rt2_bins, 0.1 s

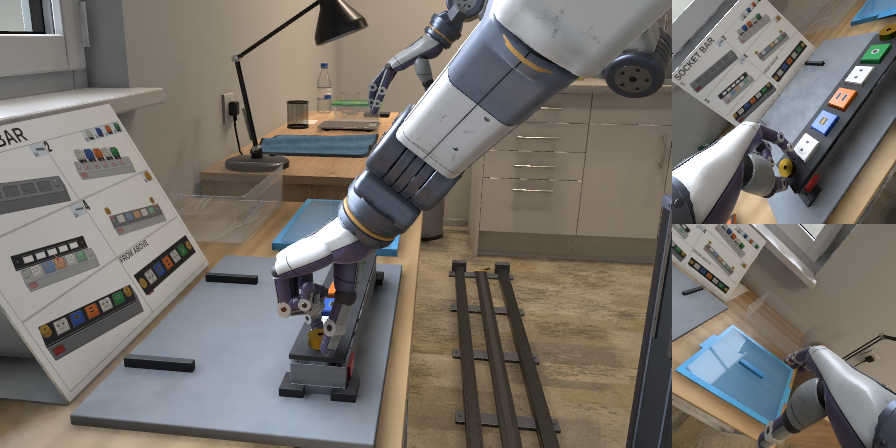R 309 -410 236, 0 0 -100, 100 0 0, 96, tips 15 -12 123, 21 106 124, 4 106 125, -13 107 122, -28 104 102. L 370 235 73, 1 2 -100, -93 36 0, 6, tips -1 -30 124, 30 -58 125, 7 -44 70, -10 -42 62, -22 -41 56. Base. Camera 275 823 368, 13 -95 -28, -99 -14 0

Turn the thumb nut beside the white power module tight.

0 128 128 128 128 128 128 0 128 128 128 128 128 128 128 128 128 128 128 128 128 128 128 128 128 128 128 128 128 210 133 129 128 124 127 128 128 128 128 128 128 128 128 128 128 128 128 128
